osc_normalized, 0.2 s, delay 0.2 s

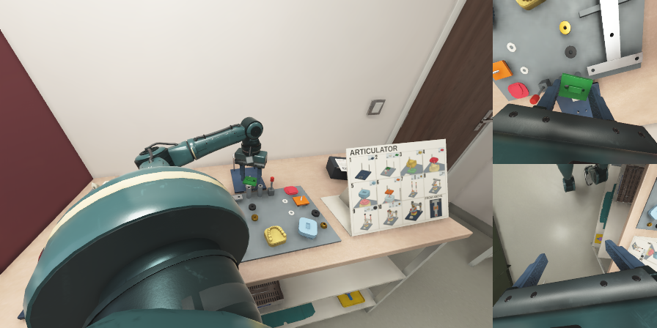R 389 -148 372, 0 0 -100, 0 100 0, 110. L 349 515 117, 0 0 -100, -67 74 0, 53. Base. Head 60 32. Camera 74 77 513, 42 73 -53, 86 -50 0

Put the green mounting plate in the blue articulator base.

[0.000, 0.000, 0.000, 0.000, 0.000, 0.000, -1.00, 0.069, 0.161, -0.059, -0.002, -0.007, 0.154, 0.22, 0.000, 0.000, 0.000, 0.000, 0.000]
